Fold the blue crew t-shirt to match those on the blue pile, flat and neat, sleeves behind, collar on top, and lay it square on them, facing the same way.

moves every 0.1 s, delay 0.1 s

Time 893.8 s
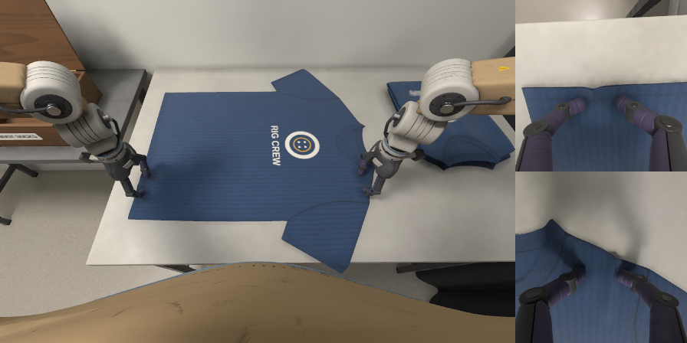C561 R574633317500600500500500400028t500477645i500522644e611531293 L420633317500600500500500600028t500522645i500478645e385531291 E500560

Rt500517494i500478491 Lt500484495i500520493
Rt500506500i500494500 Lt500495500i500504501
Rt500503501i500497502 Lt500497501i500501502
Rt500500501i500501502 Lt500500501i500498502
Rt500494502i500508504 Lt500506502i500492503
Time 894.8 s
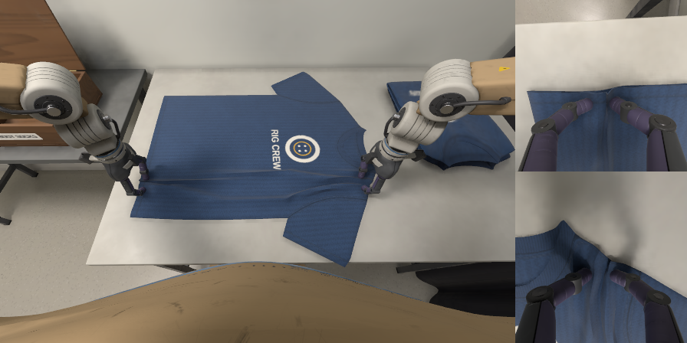C561 R574633317500600500500500400022t500481645i500519646e611531294 L420633316500600500500500600020t500519645i500482645e384531291 E500560

Rt500495501 Li500493502
Li500494502
Rt500499500i500502500
Rt500506498i500493498 Li500495502
Rt500511496i500485495
Rt500516494i500477491
Rt500512496i500482493 Li500496502
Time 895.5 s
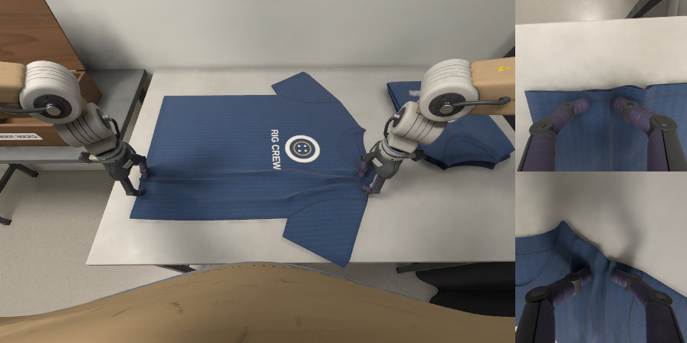C561 R574634317500600499500499400017t500483644i500516644e610532294 L420633317500600500500500600028t500522646i500478647e384531291 E500560

Ri500490497 Lt500497501i500502501
Rt500515494i500480490 Lt500495500i500505500
Rt500519491i500475486 Lt500494500i500506500
Rt500518492i500477488 Lt500494498i500507498
Rt500514494i500481491 Lt500484493i500523490
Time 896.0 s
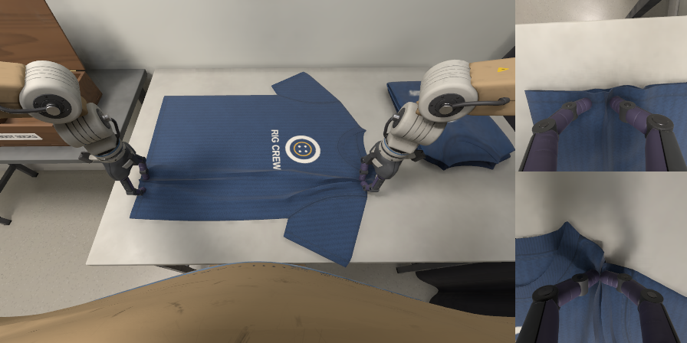C561 R574634317500600499500499400000t500490642i500506642e610532294 L420633317500600500500500600022t500519647i500481647e384531291 E500560

Rt500511495i500485493 Lt500475488i500534481
Rt500508497i500489496 Lt500482492i500525487
Rt500505499i500494499 Lt500488495i500517492
Rt500503500i500498500 Lt500492497i500512495
Rt500504499i500496499
Rt500514494i500482491 Lt500482491i500525486
Rt500523487i500469480 Lt500475485i500534477
Rt500527483i500465475 Lt500475485i500535476
Ri500465475 Lt500475485
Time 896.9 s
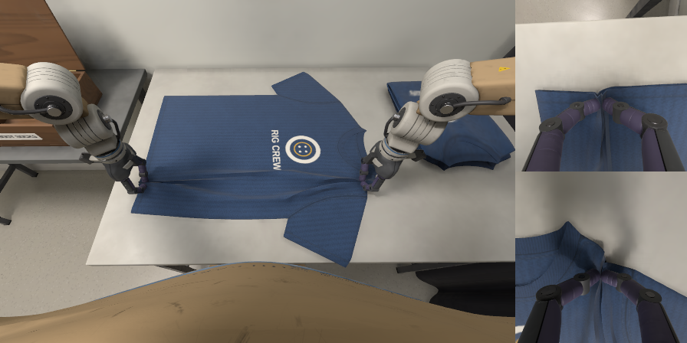C561 R574633317500600499500499400000t500491644i500507644e611531293 L420633316500600500500500600001t500509644i500492643e384531291 E500560

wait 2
R500497499 L500497498
R501494499 L500494499
R501491499 L500490500
R500489500 L500488500
R500487500 L500487499
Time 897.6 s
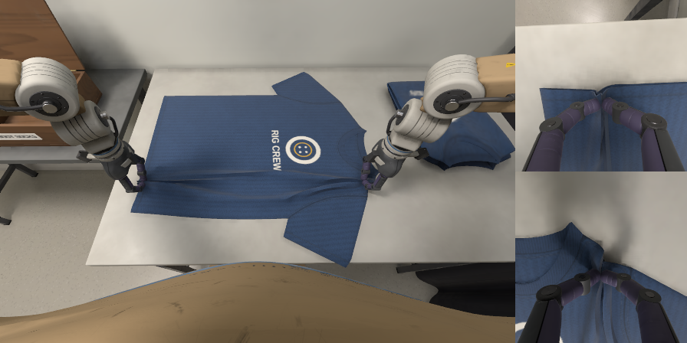C561 R574631317500600499500499400000t500491644i500506643e611530293 L420631316500600500500500600000t500509644i500492643e384530290 E500560

R500486500 L499486500
R500483503 L499483503
R500480506 L500480506
R501476508 L500477508
R501477508 L500477508
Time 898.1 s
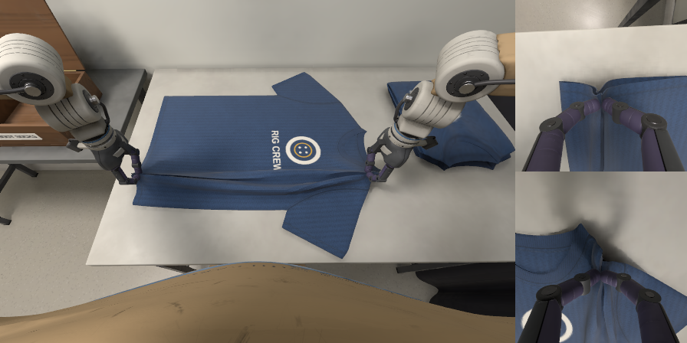C561 R574622319500600500500500400000t500491644i500506643e612526292 L420622318500600500500500600000t500509644i500492643e383526289 E500560

R501477508 L499477508
R500477508 L500477509
R500479507 L500479508e508485503
R500481507 L500481506e506487502
R500483506 L500482505
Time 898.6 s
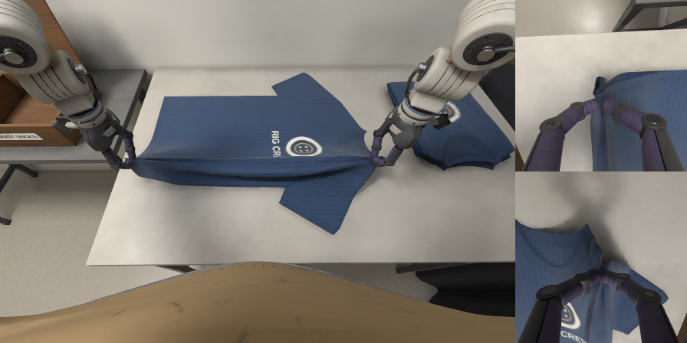C561 R575613323500600499500499400000t500491644i500506643e611519291 L420613323500600500500500600000t500509644i500492643e385519289 E500560

R500486504 L500486504
R501491502 L500491503
R501496500
hold
hold
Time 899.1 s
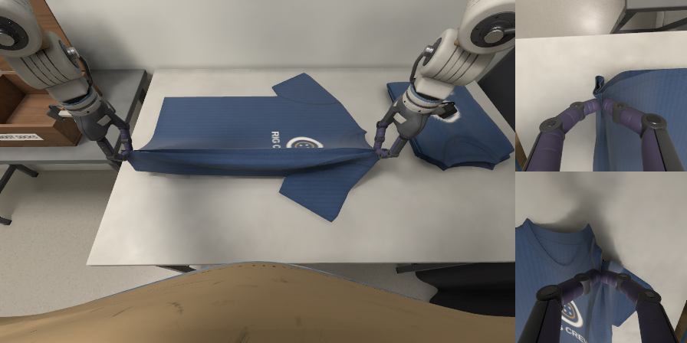C561 R575607326500600499500499400000t500491644i500506643e610517291 L419607325500600500500500600000t500509644i500492643e386516289 E500560

hold
hold
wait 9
R500492502 L500492502
R500486506 L500486506
R500482510 L500482510
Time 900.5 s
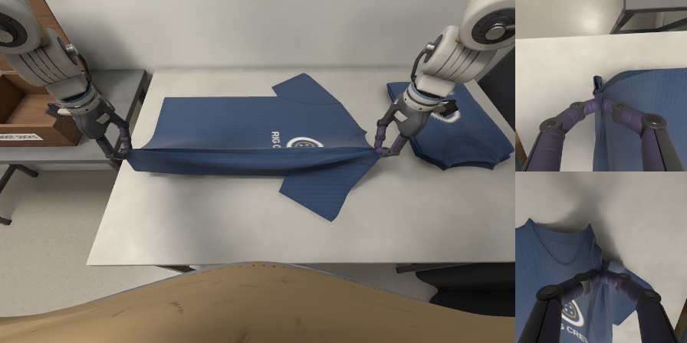C561 R575606326500600499500499400000t500491644i500506643e610516291 L419606326500600500500500600000t500509644i500492643e386516289 E500560

R500480511e489484502 L500480511
R499477512e486481502 L500478512e513485504
R500475513e485483502 L500476513e516481504
R500475513 L500475514e516484504
R500474515 L500473515e517486505
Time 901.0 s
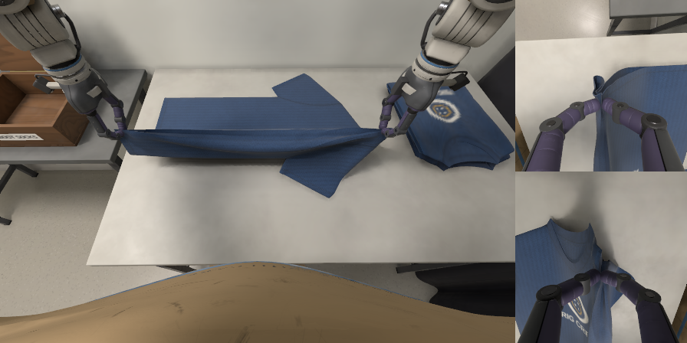C561 R574595334500600499500499400000t500491644i500506643e605508292 L420595333500600500500500600000t500509644i500492643e391509290 E500560

R500475515e480484503 L500474514
R500475514e479483502 L500475514
R500474513 L500475513e522485504
R500475513 L500475513e525485505
R501478512 L500477513
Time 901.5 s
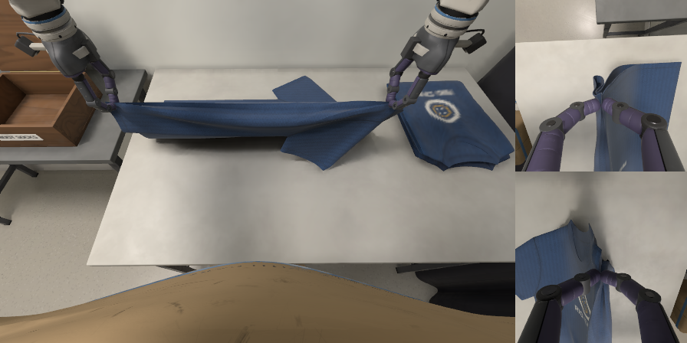C561 R575582342500600499500499400000t500491644i500506643e596500292 L419582341500600500500500600000t500509644i500492643e399501291 E500560

R500478512 L500479512
R500482509 L500482510
R500484507501500499500 L500484507
R500490504 L500490503
R500495500
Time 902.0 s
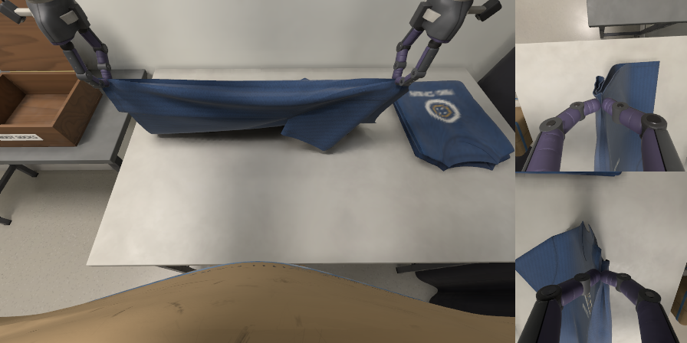C561 R574573348500600500500500400000t500491644i500506643e587497294 L419572348500600500500500600000t500509644i500492643e409497293 E500560

L500499498
Ri500466476
Ri500466477
hold
Ri500469480
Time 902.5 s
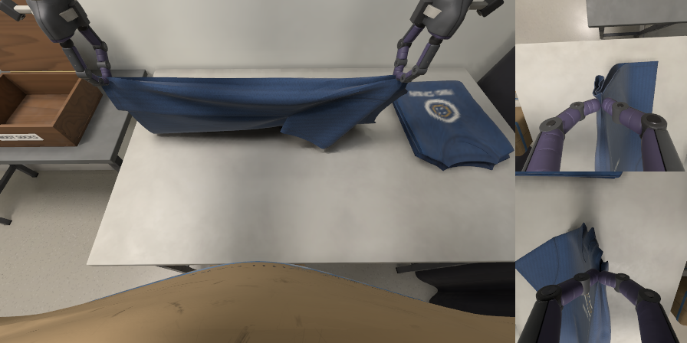C561 R575572349501600500500500400000t500491645i500504641e585497294 L419572348500600500500500600000t500509644i500492643e410497294 E500560

L500500497
L500499497
R500499497500500501500i500469479
R500499498
hold
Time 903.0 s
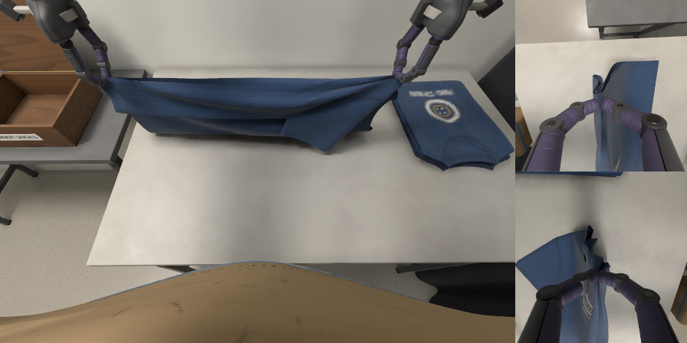C561 R574572348500600500500500400000t500490645i500503641e586497294 L419572348500600500500500600000t500509644i500492643e410497293 E500560

hold
hold
hold
hold
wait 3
R500501494 L500501494
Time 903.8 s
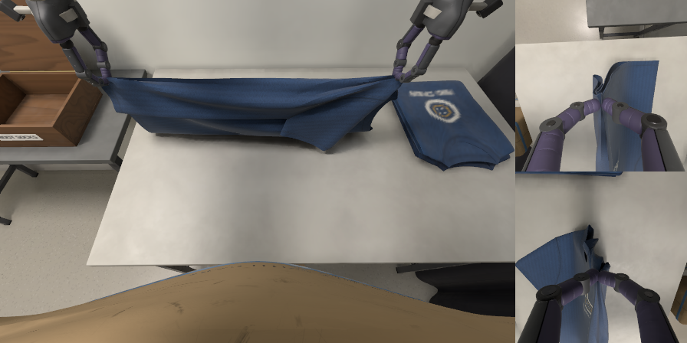C561 R574572349500600500500500400000t500490645i500503641e586497294 L419573348500600500500500600000t500509644i500492643e410497293 E500560

R500503490 L500503490
R501504488e509498496 L500504488
R501505487e507497496 L500504487
R501505487 L500505487
R500505486 L500506486
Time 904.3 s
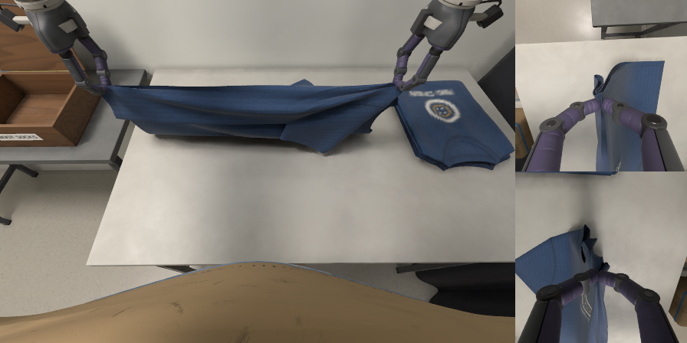C561 R575575344500600500500500400000t500490645i500503641e590495292 L419575343500600500500500600000t500509644i500492643e404497291 E500560

R500506486 L500505486
R500506485 L500505485
R500507484 L500506484
R500507483 L501507483
R501509482 L500510482
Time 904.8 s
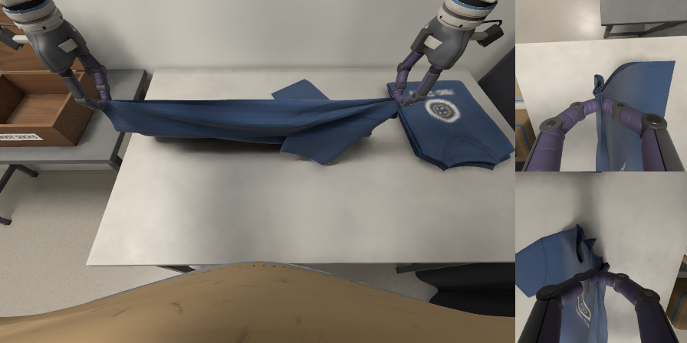C561 R574578337500600500500500400000t500490645i500503641e598496289 L419579336500600500500500600000t500509643i500492643e397498288 E500560

R501512482 L500512482
R500514482 L500513482
R500515482 L500515482
R500515482 L500515482
R500515481 L500515481
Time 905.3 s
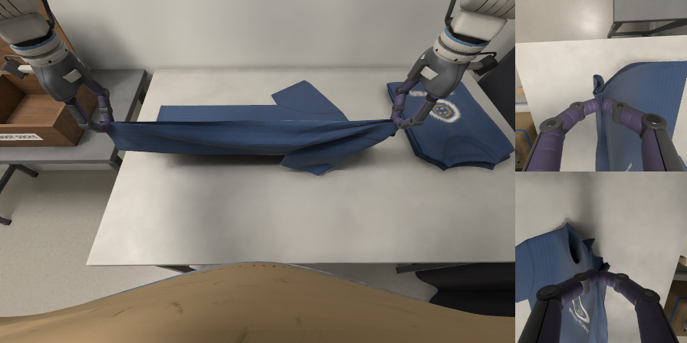C561 R574586328500600500500500400000t500490645i500503641e605499287 L419586328500600500500500600000t500509643i500492643e390501285 E500560

R501514482 L500514482
R501514483 L500514483
R500514484 L500514483
R500513484 L500513483
R500512484 L500512484e496504499
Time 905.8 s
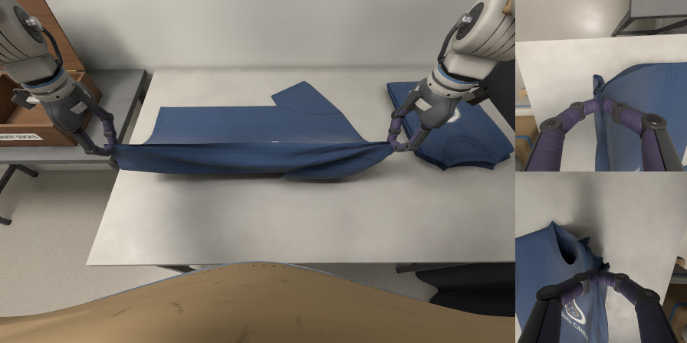C561 R574594320500600500500500400000t500490645i500503641e611503285 L419595319500600500500500600000t500509643i500492643e384506283 E500560

R501512485 L500512485
R501511486 L501511487
R500510487 L500510487
R500509488 L500508488
R500508490 L500507489
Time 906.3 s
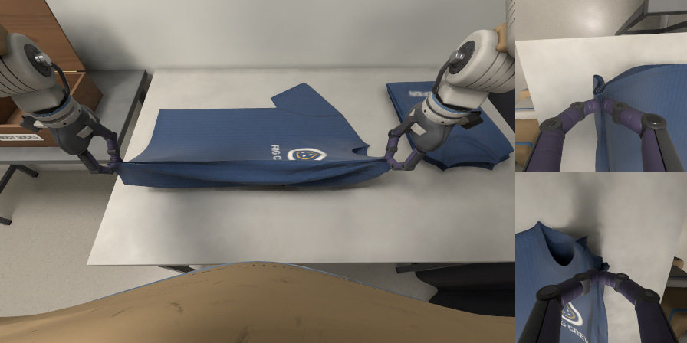C561 R574601313500600500500500400000t500490645i500503641e614507285 L419601312500600500500500600000t500509643i500492643e381509282 E500560

R500504493 L500504493
hold
hold
hold
hold
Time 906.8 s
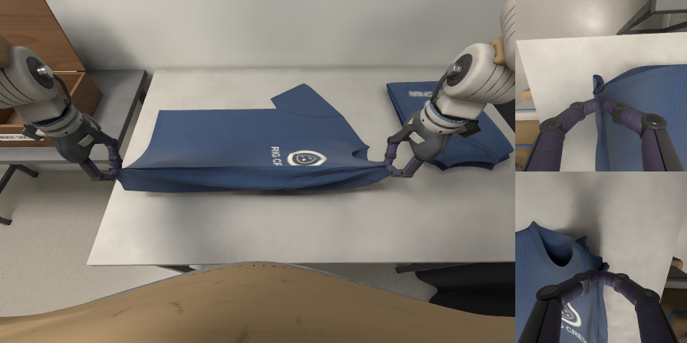C561 R575603311500600500500500400000t500490645i500503641e615509285 L419603310500600500500500600000t500509643i500492643e380511282 E500560

hold
L500498499
hold
L500498500
hold
hold
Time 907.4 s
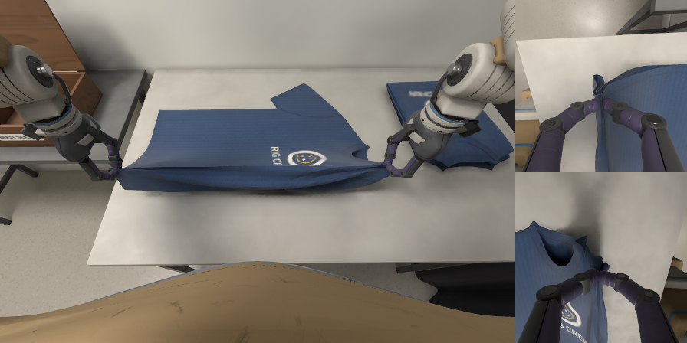C561 R574603311500600500500500400000t500490645i500503641e615509285 L419603311500600500500500600000t500509643i500492643e380510282 E500560

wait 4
R501502497 L500502496
R501506495 L500506494
R500509493 L500509493
R500510492 L501510492
R500510491 L501510491
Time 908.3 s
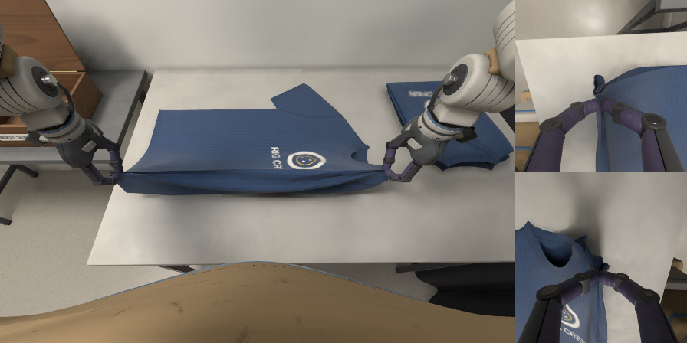C561 R575606309500600500500500400000t500490645i500503641e615510285 L419606309500600500500500600000t500509643i500492643e380512282 E500560

R500510490 L500510489
R500511487 L500510487
R500511485 L500510486
R501511485 L500511484
R501512484e504513500 L500512483e495514499
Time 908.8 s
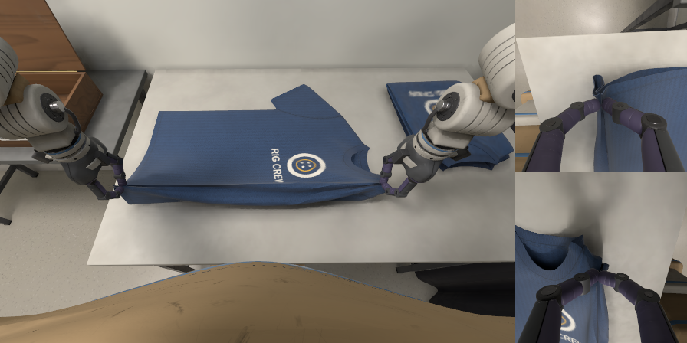C561 R575613303500600500500500400000t500490645i500503641e617514286 L420613303500600500500500600000t500509643i500492643e378516282 E500560

R500512484e505517500 L500512484e495515499
R500512483e505516500 L500512484
R500511483 L500511484
R500512483 L500512483
R500512484 L500512483
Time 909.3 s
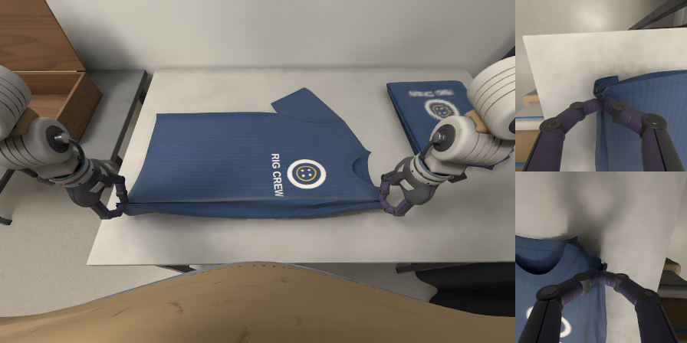C561 R575619296500600500500500400000t500490645i500503641e619521285 L419619295500600500500500600000t500509643i500492643e376522282 E500560

R500512484 L500512484
R500511484 L500511485e499514500
R500511485e502514500 L500511485e497518499
R501510486e504517499 L500510486
R501509487e504515498 L500508487
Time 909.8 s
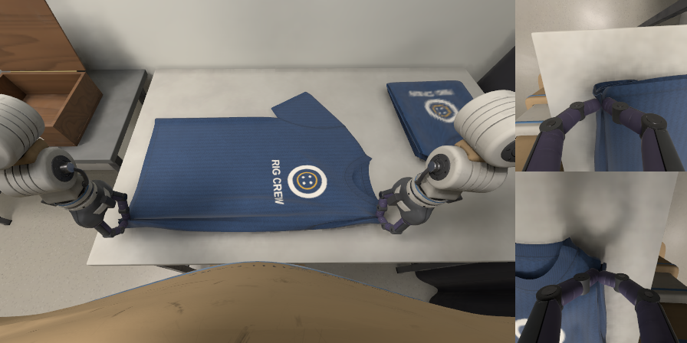C561 R575626287500600500500500400000t500490645i500503641e620527286 L420626287500600500500500600000t500509643i500492643e375529281 E500560

R500508489 L500507489
R500507490 L501507490
R500506491 L501507491
R500505493 L500505492
R500503495 L500502495
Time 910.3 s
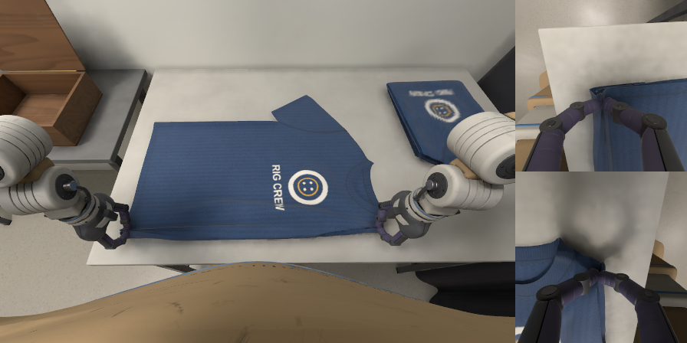C561 R575630283500600500500500400000t500490645i500503641e621533286 L420631282500600500500500600000t500509643i500492643e374533281 E500560

hold
L500499499
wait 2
R500498499i500470480 L500498499i500534477
Rt500519489i500479488 Lt500483491i500525486
R500497498t500502497i500499500 L500497499t500500499i500505498
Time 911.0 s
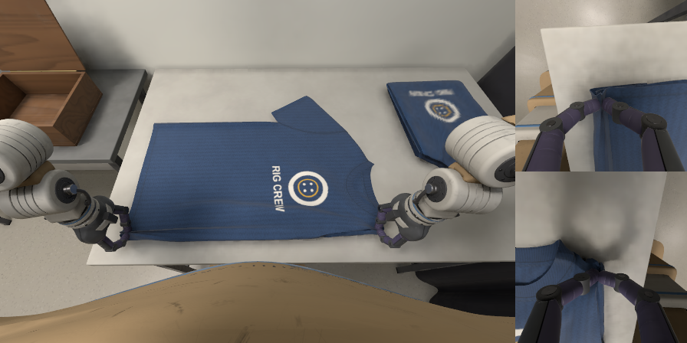C561 R575631282500600500500500400000t500490645i500503641e621534286 L420631281500600500500500600000t500509643i500492643e374534281 E500560

Rt500490501i500516505 L500497498t500511502i500489503
Rt500488501i500519505 Lt500513502i500486503
R500498499t500489502i500517504 Lt500512502i500485503
Rt500496501i500507502 Lt500505501i500493501
Ri500502500 Lt500500501i500499500
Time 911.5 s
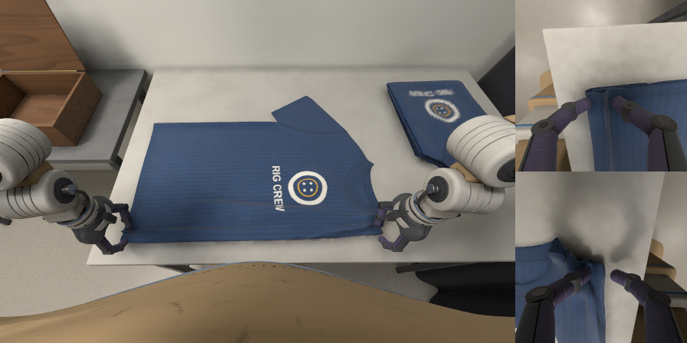C561 R575630282500600500500500400024t500479646i500519646e621533286 L420630281500600500500500600025t500522646i500480646e374533281 E500560

Lt500499500
Lt500499500
Rt500494500i500506500 L500498499t500506500i500494500
R500496500t500491500i500509500 L500496500t500509500i500491500
R500493500t500492500 L500493500
R500491500i500505500 L500491500
R500490500 L500490500
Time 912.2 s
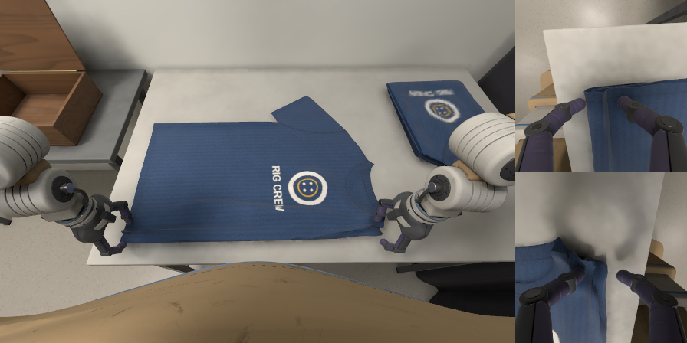C561 R575629282500600500500500400039t500472646i500527646e621532285 L419630281500600500500500600040t500529646i500473647e374533280 E500560

R500490500 L500489500
R500489501 L500489501
R500488505 L500488505
R500488508 L500488509
R499488515 L500488515
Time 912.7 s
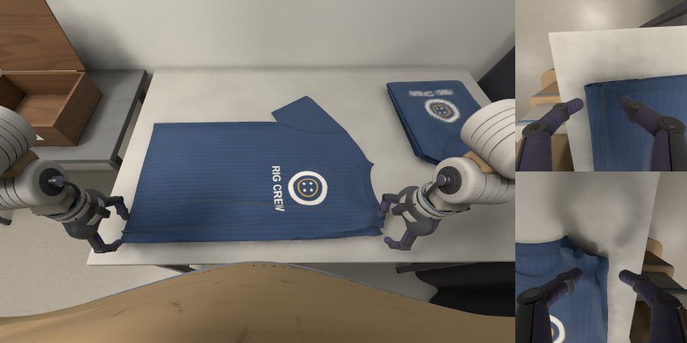C561 R575624283500600500500500400045t500469646i500530646e621528285 L419624283500600500500500600044t500531646i500470647e373529280 E500560

R499488520 L500488520
R499488523 L500488523
R499488525 L500488525
R499491531e492491506 L500491531e509491508
R498495538e488493510 L500495538e512492512
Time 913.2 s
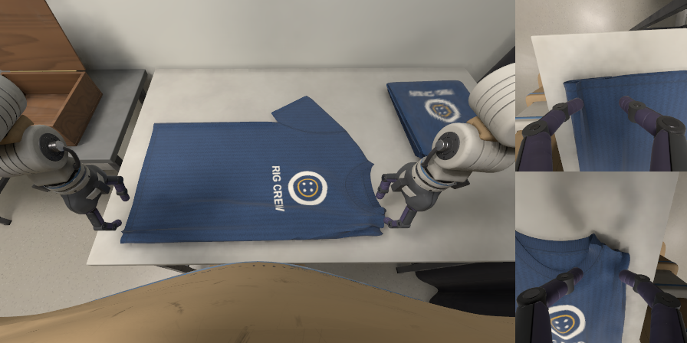C561 R574619293500600499500499400045t500469646i500530646e620524285 L419619292500600500500500600044t500531646i500470647e374524280 E500560

R498498543 L500498543
R498498545 L500498545
R498498544 L500499544
R498498543 L500498543
R498499541 L500498542
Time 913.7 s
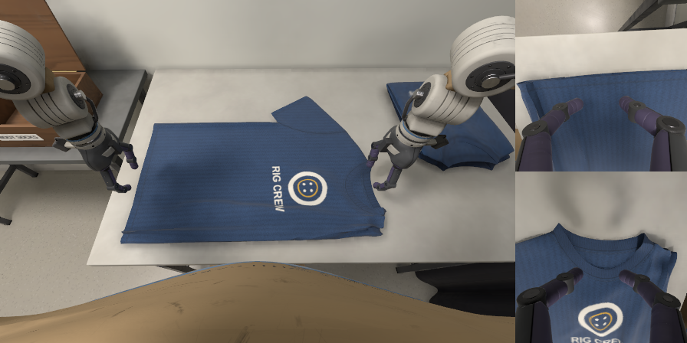C561 R573617317500600499500499400045t500469646i500530646e613522291 L419618316500600499500501600044t500531646i500470647e382523288 E500560

R498499540 L500499541
R498501536 L500502536
R499504530 L500504529
R500507523 L499507523
R500509519 L500508519
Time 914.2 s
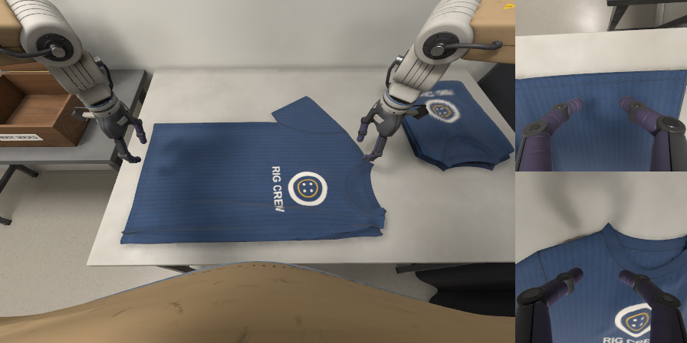C561 R572619337499600499500499400045t500469646i500530646e601524298 L419619336500600499500501600044t500531646i500470647e393525296 E500560

R499509516 L500509516
R499508515 L500508515
R499507513 L500507513
R499506512 L500506512
R500503507 L500503506
